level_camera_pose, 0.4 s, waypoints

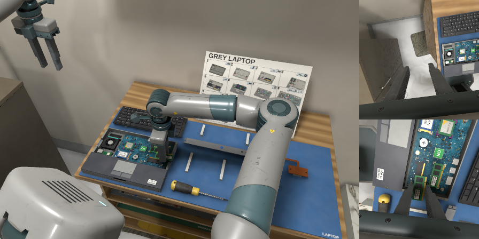R -62 816 610, 0 100 0, 19 0 98, 29. L -451 543 797, 0 100 0, 96 0 -27, 50. Base. Camera 1696, 0 72 70, 100 0 0
R485704402500600500519500598029 L387636449500600500596500473050 B500500500

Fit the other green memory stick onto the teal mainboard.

R474705403500600500527500596023
